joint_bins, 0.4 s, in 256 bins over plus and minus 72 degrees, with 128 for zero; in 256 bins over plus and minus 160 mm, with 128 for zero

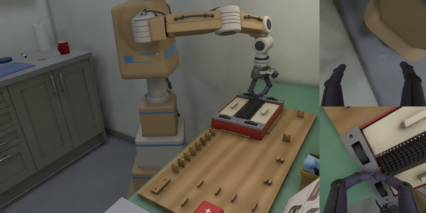R joints 94 2 -114 55 -72 15 -64, 476 -143 888, 0 0 -100, -87 -49 0, 3, tips 0 -10 130, 0 9 131. L joints -17 12 -16 40 -4 -14 60, 47 333 463, 9 0 -100, -76 -65 -6, 126, tips 0 75 146, 0 -74 147. Torso joints 528. Base. Camera 194 -1277 1409, -13 89 -43, 99 10 -9

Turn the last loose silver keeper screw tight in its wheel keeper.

126 128 133 125 124 125 155 0 128 128 128 128 127 127 127 128 128 130 128 127 128 255 128 128 128 128 128 128 127 128 128 128
